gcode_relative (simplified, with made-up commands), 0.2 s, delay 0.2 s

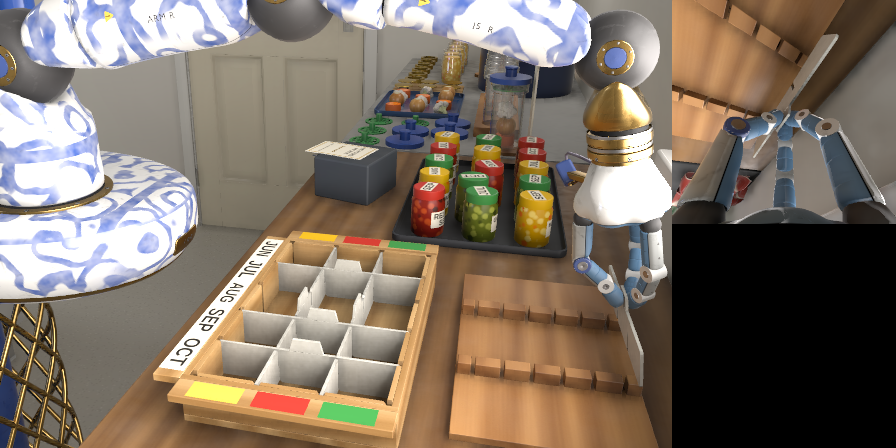R 760 -20 87, 20 -1 -98, 98 3 19, 0, tips 0 -9 147, 6 5 146, -5 5 147. Base. Camera 611 -691 427, -22 89 -39, 97 24 0

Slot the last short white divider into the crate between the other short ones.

G91 G1 X-15.9 Y-0.2 Z18.6 A1.0 B-0.3 C-6.7 S1.8
